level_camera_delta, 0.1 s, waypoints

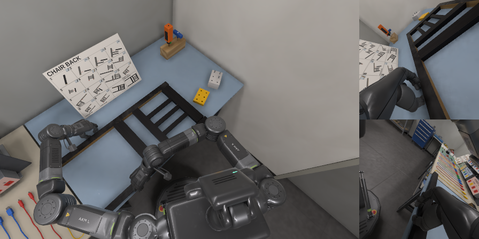R -117 911 73, 2 100 -3, -66 -1 -75, 22, tips 15 29 124, 23 64 125, 9 67 126, -10 40 66, -21 39 60. L -420 910 325, -1 100 2, -66 1 -75, 20, tips 15 -29 124, 21 -65 125, 7 -64 126, -10 -40 66, -22 -39 60. Base. Camera 930, 6 90 43, 100 -7 0

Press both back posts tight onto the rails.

R492502514502506502485t499500500i500500500m493490497r500500500l500500500 L510504494498506499499t501500500i507501500m500500499r500500500l500500500 B500500500
